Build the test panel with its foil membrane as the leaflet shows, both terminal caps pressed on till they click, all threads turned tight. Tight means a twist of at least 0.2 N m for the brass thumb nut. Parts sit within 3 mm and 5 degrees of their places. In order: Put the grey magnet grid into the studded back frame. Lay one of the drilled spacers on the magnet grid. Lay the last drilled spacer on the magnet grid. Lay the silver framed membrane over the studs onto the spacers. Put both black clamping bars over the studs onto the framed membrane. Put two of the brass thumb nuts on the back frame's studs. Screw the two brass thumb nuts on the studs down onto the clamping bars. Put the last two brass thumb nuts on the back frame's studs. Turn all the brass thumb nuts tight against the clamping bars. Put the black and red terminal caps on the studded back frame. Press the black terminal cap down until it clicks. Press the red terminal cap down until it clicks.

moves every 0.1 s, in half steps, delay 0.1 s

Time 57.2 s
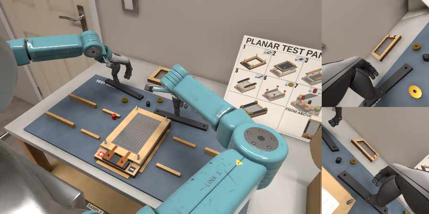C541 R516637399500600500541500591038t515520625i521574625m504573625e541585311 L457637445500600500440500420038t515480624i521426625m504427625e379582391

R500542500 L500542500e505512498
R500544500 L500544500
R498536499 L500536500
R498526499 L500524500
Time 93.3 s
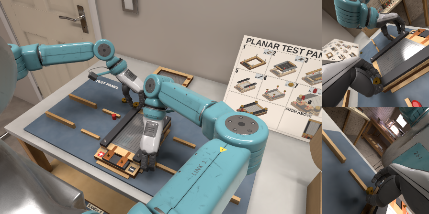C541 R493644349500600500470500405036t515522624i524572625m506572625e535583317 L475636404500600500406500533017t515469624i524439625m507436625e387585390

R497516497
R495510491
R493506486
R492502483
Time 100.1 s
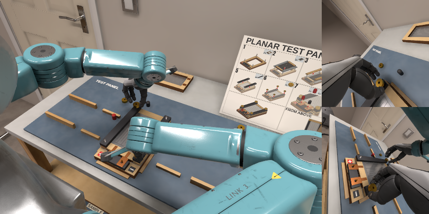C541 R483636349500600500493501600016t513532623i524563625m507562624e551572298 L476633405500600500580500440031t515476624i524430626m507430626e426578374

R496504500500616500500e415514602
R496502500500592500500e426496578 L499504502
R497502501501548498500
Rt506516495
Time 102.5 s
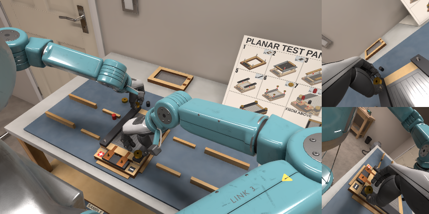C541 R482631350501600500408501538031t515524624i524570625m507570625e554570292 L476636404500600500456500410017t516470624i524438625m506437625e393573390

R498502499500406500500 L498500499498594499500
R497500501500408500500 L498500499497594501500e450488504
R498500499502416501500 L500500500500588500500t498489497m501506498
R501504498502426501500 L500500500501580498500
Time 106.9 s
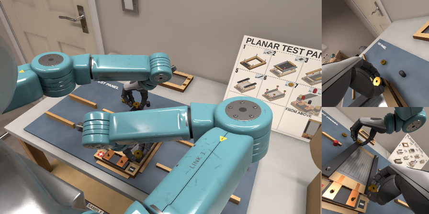C541 R482635350500600500566500575020t515529624i524563625m506564625e535572317 L476636405500600500588500453022t515471624i524436625m507434625e430581371

R502478501500440500500t500499500i500503500m500502500 L500500500500514500500t500501500i500501500m500503500
R503482499500416500500t500498500m500503500 L500500500500526500500t500495498i500503499m500502499
R503488499500400500500t500497500i500505500m500504500 L502500501500544500500t501490497i499504499m500503498
R501494498500392500500t500497500m500504500 L500500500500572500500t501487496i499505498m499505497e440478546
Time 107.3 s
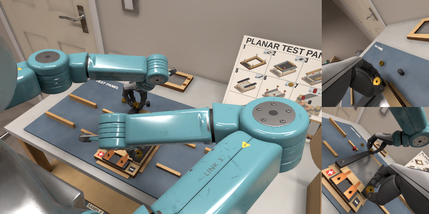C541 R482632350500600500526500597024t515527624i524566625m506567625e543567309 L476636405500600500581500441019t516471624i524437625m507436625e427581373

R500498500500394500500t500497500i500503500 L500498500500594500500
R500500500499404502500 L498498499498596499500i500505499m500506498
R499500502499412502500m500501500 L498498499498590499500t499489497
R501500503499420502500 L498498499500582500500t498489497e427482531
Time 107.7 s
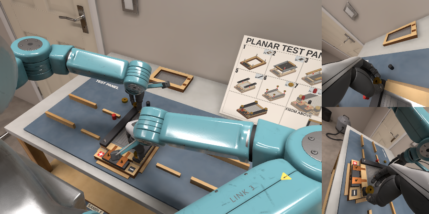C541 R482632349501600499449501586031t515524624i524570625m506570625e554564290 L476636404500600500523500403017t517469624i524438625m506436625e410576385

R501500503502426501500 L498498499500576500500
R501500503502430501500e499512506 L497498501500572500500
R499500502500426500500e502558516 L499500502498578499500
R497500501500416500500e497578527 L499500502498586499500
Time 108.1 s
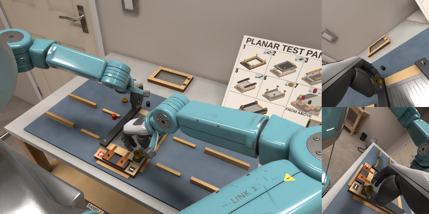C541 R483632350501600500413501549031t515524624i524570625m506570625e554567291 L476636404500600500468500405017t517469624i524438625m507436625e396574389

R498500499500408500500 L499500502500594500500
R498500499500406500500 L499500502500596500500e439498508
R498500499500406500500 L497500501498596499500e456490505
R498502499500414500500 L499500502498590499500
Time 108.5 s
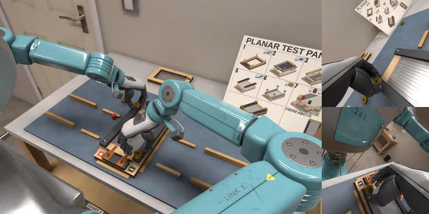C541 R482631350500600500401500485031t515524624i524570625m506570625e549577302 L475636404499600500416499446017t517468624i524438625m507436625e384572391

R500506500500426500500 L499500502501582498500t497491497i499506498
R500508500500434500500 L501498503501578498500
R500514500500448500500 L500498504500578500500t497492498i499505499
R499520502501462498500e475504526 L501498503500582500500t498492498i499503499m500505498e528566495
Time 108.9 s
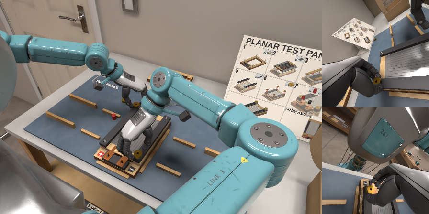C541 R482633350499600500417499444031t515524624i524570625m506570625e543579310 L475636404500600500400500494017t516469624i524438625m506436625e382575391

R500520500501476498500e483502519 L501498503501572498500t498490497i499504498m500505498e536568492
R500510500501488498500 L501498503499540497500t498488497
R501504498500496500500 L502498501500514500500i499505499m500506498
R500500500
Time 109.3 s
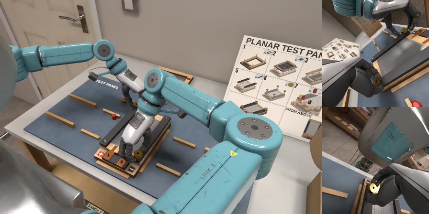C541 R482636350500600500427500432031t515524624i524570625m506570625e539580314 L475636404501600499406501533017t516469624i524439625m507436625e387586390

hold
Lt498490497i499504499
Rt500501500i500499500m500499500 Lt499491497m499505498
R500500500500502500500t500507500i500494500m500493500 L500498500500498500500t499496499i500501499m500502499
R500500500500504500500t500502500i500498500m500498500 L501498503500494500500t500501500i500499500m500499500
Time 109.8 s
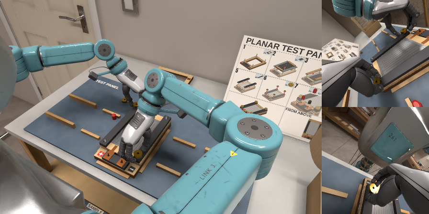C541 R482636350500600500427500432030t515524624i524569625m506570625e539580314 L475636404500600500406500533017t515470624i524439625m506436625e387586390

R500500500500508500500t501505499i499498499m500498499 L501488503500474500500
R500500500500510500500t500502500i500497500m500497500 L500478500502450501500t500501500i500498500m500498500
R500500500500518500500t500503500 L498478499502430501500t500502500i500498500m500498500
R500500500500526500500i500502501m500496501 L500486500500420500500t500504500i500495500m500496500
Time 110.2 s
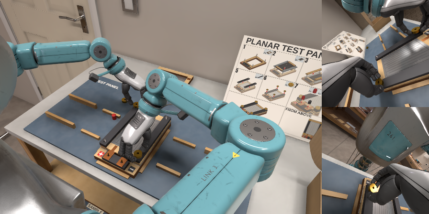C541 R482636350500600500421500439021t515529624i524565625m506564625e541581312 L475633405500600501400500502022t515472624i524436625m507434625e382581391

R502500501500544500500t500499500i499500500m500501500 L501494498498414499500t500505500i500494500m500496500e488480501
R503502499500570500500t501503499i499498499m500499499 L503498499498410499500i500495500
R503500499500590500500t501505499i500496499m500498499e549486434 L503498499498408499500
R503500499500604500500t501506499i500496499 L503498499500402500500
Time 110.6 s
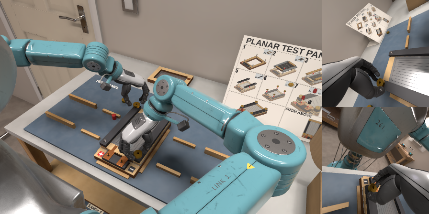C541 R482636350500600500402500480019t514530624i523565625m506563625e548580303 L476632404500600500418499443031t515476624i524430625m507430625e383578391

R501500498502608501500t501507499m500497499 L502500501500400500500
R501500498502596501500t502507498i499495499m500496498e529456445 L502500501501410498500
R501498498499584502500t502509498 L502500501501422498500
R500500500499576502500t502510497i499495499m499495498e507454479 L499500502500430500500e561498486
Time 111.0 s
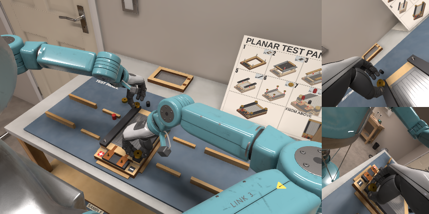C541 R483636350501600500412501548018t514531624i524564625m507563625e554572292 L476632404501600500469500405032t515476624i524430625m507430625e395579389

R499500497500574500500t502511497i499494498 L500500500499432502500
R499498497500572500500 L500500500501434503500
R498500499500574500500i499494498 L500502500500434500500
R498500499500584500500t503511497 L500500500500426500500e567498473
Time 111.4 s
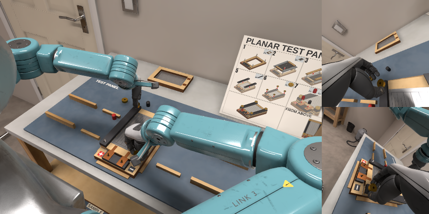C541 R483636350501600499442501581017t514531624i523564625m506562625e555569290 L476632405500600500511500401032t515476624i524430625m507430625e404579387

R498498499500596500500e479524547 L500500500500414500500e578476463
R497498501502606501500 L502502501502406501500e585476452
R497500501502612501500 L499504502502404501500
R497500501500616500500e426522603 L499516502500420500500
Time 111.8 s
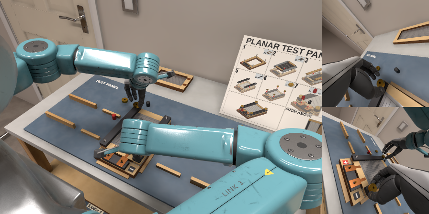C541 R482636349499600500517500598017t514531624i523564625m506562624e548575303 L476632405500600500573500432032t515476624i524430625m507430625e423577376

R499498502498614499500e412506599 L499526502500444500500
R499498502499582497500e431490570 L497520501500470500500
R499498502502540496500 L498510499500488500500
hold
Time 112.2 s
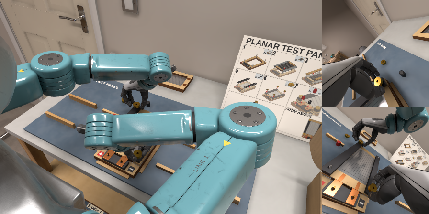C541 R482636349499600500568500573017t514531624i523564625m506562624e536575317 L476636405500600499589500454032t515476624i524430625m507430625e430581371

L502500501
hold
hold
R501498503498498499500t503508498i500496499m500497499e496490500 L499500502500502500500t500495500i500504500m500504500
R501496503498492499500t501502500i500499500m500499500e499474497 L499500502500506500500t500494500i500505500m500505500
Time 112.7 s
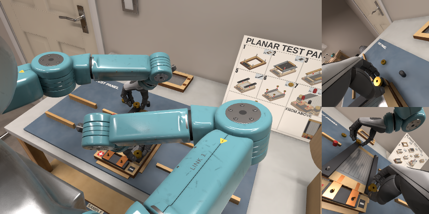C541 R482636349500600501568500573017t514531624i523564625m506562624e535575318 L476636405500600500589500454031t515476624i524430625m507430625e430581370

R501486503498470499500t500499500i500501500m500501500e514458482 L499500502500508500500t500494500i500505500m500505500
R501476503498446499500t500499500i500502500m500502500e538458460 L500502500500512500500t500495500i500505500m500505500
R502478501500420500500t500499500i500502500m500502500e561480431 L502500501500522500500t500501500i500505500m500505500
R502486501500402500500t500498500i500503500m500503500 L500500500500538500500t500497499i500501500m500501500e468486527
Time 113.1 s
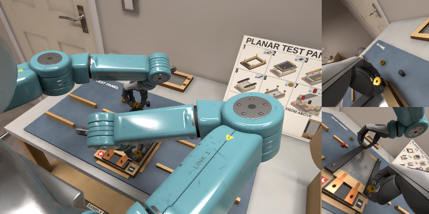C541 R482633350500600500552500585020t514529624i524565625m506563625e539568314 L476636405500600500586500449021t515471625i524436625m507436625e429581372

R503494499500394500500t501495500i500504500m500505500 L500500500500566500500t500491497i499502499m499502498
R502498501500394500500m500505500 L500500500500592500500t501488496i499503498m499503497
R500502500500402500500 L500500500500598500500t500491497m500503498e419474549
R499500502500410500500 L500498500500592500500t500491498i499505499m500504499
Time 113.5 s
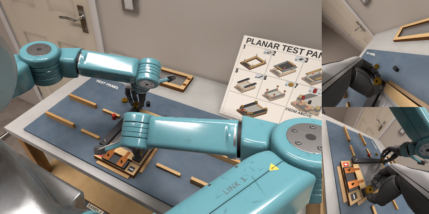C541 R482632349501600500474501596029t514525624i524569625m506569625e553566293 L476636405500600500548500412018t516470624i524436625m506437624e414576382

R501500503499418502500 L500498500498584499500t500489498i499506499
R501500503499424502500i500501500 L500498500498578499500t500489497m500505498
R503500503502428501500 L500500500500574500500t500491497i499505498m500504498e434486521
R501498503502424501500e501546512 L500500500500578500500t499494498i499504499m500503499
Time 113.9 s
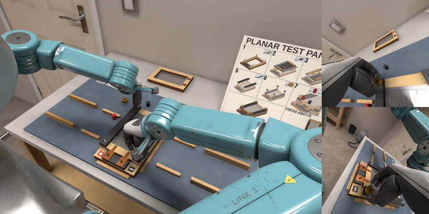C541 R482632350500600499425501567031t515524624i524570625m506570625e554564290 L476636404500600500490500400018t516469624i524436625m506437625e400573388

R499500502500416500500e498578525 L500500500500586500500t499493498
R498502499500408500500 L500500500498592499500
R498500499500406500500 L498500499498594499500t498492498i500505498
R498500499500408500500 L498500499500594500500e452492505
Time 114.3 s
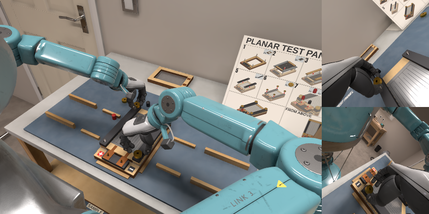C541 R482632350500600500401500512031t515524624i524570625m506570625e551576298 L476636404499600500434499425018t516470624i523436625m506437625e386573391

R498502499500416500500 L500500500500588500500
R498504499500428500500 L499500502501580498500t499491498m500505498
R500506500500434500500e464504547 L499500502501576498500i499505499
R500512500501446498500 L501500503500578500500t499490497
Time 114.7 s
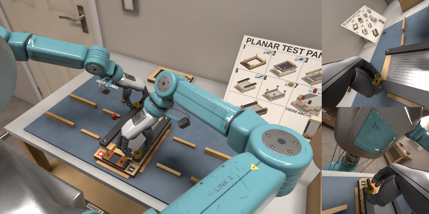C541 R482632350500600500408499461031t515524624i524570625m506570625e545579307 L476636404499600500405499470018t516469624i524437625m506437625e382572391

R499518502501460498500 L502500501500582500500e523564497
R500522500500470500500 L501498498501578498500i499506498e534572493
R500516500 L501498498501552498500
R500506500501494498500
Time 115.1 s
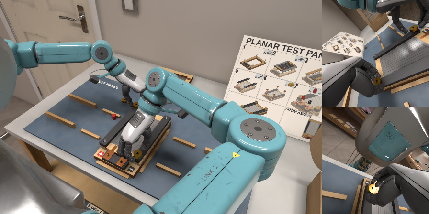C541 R482636350499600500426499433031t515524624i524570625m506570625e539581314 L475636405500600500404501529017t516469624i524437625m506437625e387585390

L501498498
R500500500500500500500t501499500
hold
hold
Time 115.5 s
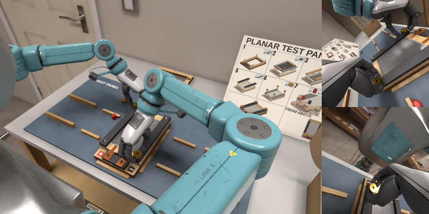C541 R482636350500600500427500432031t515524624i524570625m506570625e539581314 L476636405500600500406500533017t515469624i524437625m506437625e387585390

hold
hold
hold
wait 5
R500500500500502500500t500503500i500498500m501498500 L500498500500498500500t499493498i499503499m501503499
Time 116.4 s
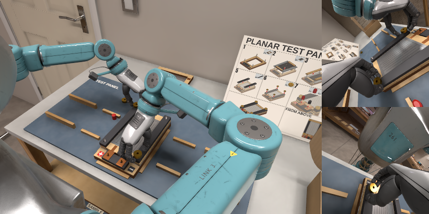C541 R482636350500600500426500432032t515523624i524570625m506570625e539581314 L476636405500600500406500533017t515470624i524437625m506437625e387585390

R500500500500504500500t500508500i500493500m501492500 L500496500500492500500t500498500i500501500m500501500
R498500499500508500500t500501500i500500501m500501500 L500486500500470500500t500501500i500499500m500499500
R499500497500512500500t500505499i500499500m500499500 L500476500500446500500t500501500i500499500m500499500
R501500498500520500500t500510498i499496499m500496499 L498478499500428500500t500501500i500498500m500498500
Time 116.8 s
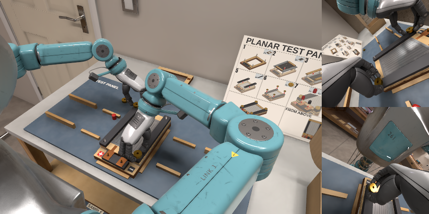C541 R482636350500600500423500436025t515527624i524568625m506567625e540581313 L476633405500600500401500513021t515472624i524436625m506436625e384582391

R502500501500526500500t501513497i499493498m500493498 L498488499500420500500t500502500i500497500m500497500
R500500500500544500500 L501496498498416499500t500505500i500495500m500494500e488480501
R500500500500572500500t501510497m500495498 L501498498498412499500
R500500500502594501500m500496499e550486432 L502498501498408499500
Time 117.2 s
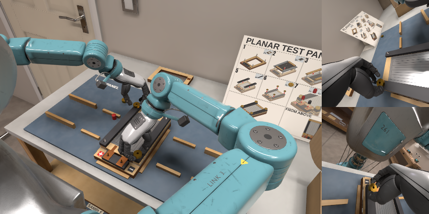C541 R482636350501600500406500465018t515531624i523565625m507564624e546581306 L475632404499600500410499456029t515475624i524431625m506431625e381578391

R501498498502604501500 L504498502500402500500i500498500
R500498500500606500500 L502500501501402498500
R500500500499596502500e527456449 L500500500501412498500
R500500500501584503500 L499500502500422500500
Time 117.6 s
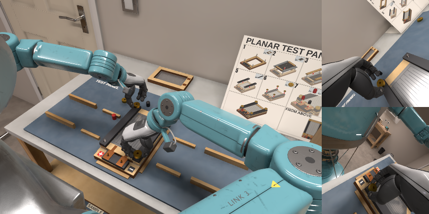C541 R482636350501600500407501536018t515531623i524565625m507564624e554575293 L476632404501600500457500410032t515476624i524430625m506430625e392577390

R500498500499576502500e507458479 L499500502499428502500
R500498500499574502500 L502502501500432500500
R497500501499572502500 L502502501500434500500e559500480
R497500501500574500500 L500500500500434500500
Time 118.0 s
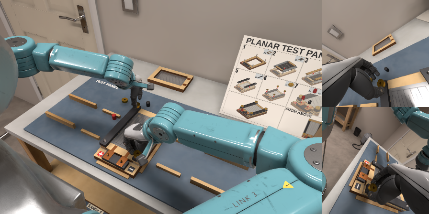C541 R482636349500600499438501578018t514531623i524565624m507564624e555570290 L476632405501600500506500400032t515476624i524430625m506430625e404578387

R497500501500586500500 L500500500500424500500
R499500502500598500500t504510497e478524549 L500502500499414502500e579490461
R499498502502608501500 L500504500499406502500e585480452
R499498502502612501500 L501504503502406501500
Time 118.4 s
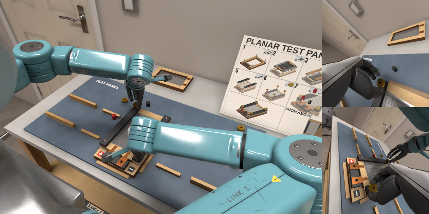C541 R482636349500600499500501600018t515531623i524565624m507564624e550574299 L476632405500600499562500421032t515476624i524430625m506430625e419577379

R498500504500614500500e424522602 L499516502502422501500
R498500504498612499500e412492599 L499526502500446500500
R499498502499580497500e432474568 L499520502501472498500
R499498502500536496500 L499510502501490498500
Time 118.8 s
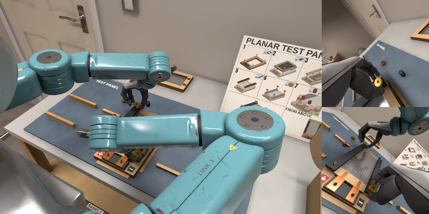C541 R482636349499600500566501575018t515531623i523564624m507563624e536574317 L476636405500600499588500453032t515476624i524430625m506430625e430581371

L499502502502498501500
hold
hold
R501498503t502507498i500498499m500497499 L500500500500502500500t500496500i500503500m500504500
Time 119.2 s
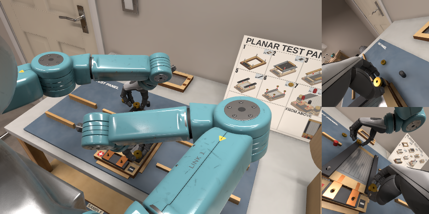C541 R482636349500600500568500573018t515531623i523564624m507563624e535574318 L476636405500600500589500454032t515476624i524430625m506430625e430581370

R501496503500494500500t500501500i500499500m500499500e502482496 L500500500500504500500i500508500m500510500
R501486503500470500500t500499500i500501500m500501500e518470480 L499500502500508500500t500496500i500510500m500505500
R501476503498444499500t500499500i500502500m500502500e541466457 L499500502500514500500t500496500i499504500m500505500
R502480501498418499500t500499500i500503500m500502500e561472431 L502500501500524500500t500499500i499503500m501500500
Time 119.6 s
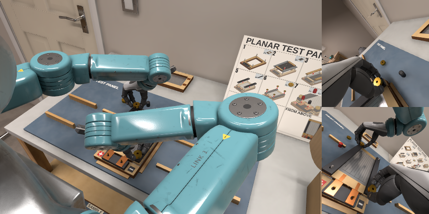C541 R482633350500600500552500585021t515529624i524565624m507565625e539569314 L476636405500600500586500449020t515472624i524438625m506437625e429580372

R502488501500402500500t500498500i500503500m500503500e570480413 L502500501500536500500t500497499i499500500m500502499
R502494501500394500500t500496500m500504500e567490405 L500500500500566500500t501492498i499503499m500505498
R502496501500394500500t500496500i500502500 L500500500498592499500t501488497i499504498m500507497
R502498501500402500500i500502501m500503501 L498498499498598499500t500490497e422472548
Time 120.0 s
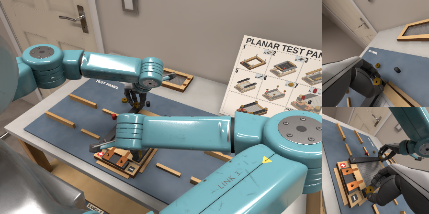C541 R482632350501600500482500598028t515525624i524568624m507569625e551566296 L476636405500600500556500417018t516471624i523439625m506438625e418578380

R500500500499410502500t500498501 L499498497500590500500t499489497i500505499m500507498
R502500501499418502500 L499498497500584500500
R501500503500426500500 L498498499500578500500
R500500504502430501500 L498500499500574500500e436488522
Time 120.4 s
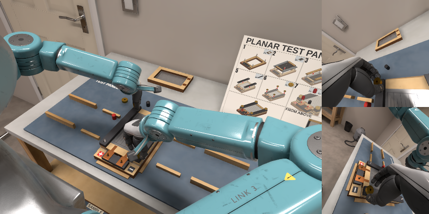C541 R482632350500600499434501575032t515523625i524570625m507570626e554563290 L476636405500600500504500400017t517470624i524439625m507438625e407575386

R498500504502428501500e504548511 L498500499500576500500
R499500502500418500500e501580522 L498500499498584499500
R499500497500408500500 L498500499497592501500
R496500498500406500500 L498500499498594499500
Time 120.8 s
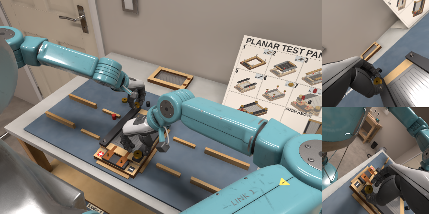C541 R482632350500600500402500522032t515523625i524570625m507570626e553573295 L476636405499600500442500419017t517470624i524439625m507438626e389573390

R498500499500408500500 L498500499500594500500t497490497m499507497e452492505
R498502499500416500500 L498500499500590500500
R500504500500424500500 L499500502498582499500
R500506500501432498500e460506550 L500500504498578499500
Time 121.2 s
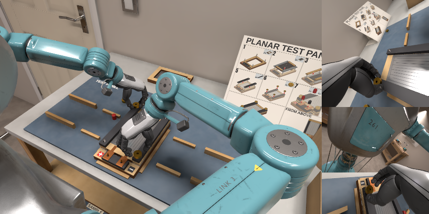C541 R482632350499600500408499462032t515523625i524570625m507570626e545578307 L475636404499600500405499470017t517470624i524439625m506437626e382573391

R499512502501444498500 L500500504500578500500
R500518500500458500500 L502498501500580500500e521564496
R500522500500470500500 L501498498500578500500t495490497e534574493
R500514500501484498500 L500498496499552497500
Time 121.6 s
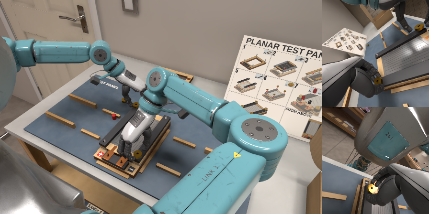C541 R482635350499600500425499434032t515523625i524570625m507570626e539580313 L475636405500600500403500524017t518470624i525437625m505439625e385584391

hold
L499498493499506502500t498489497i498509497
R499500497
Lt502490498m501505498
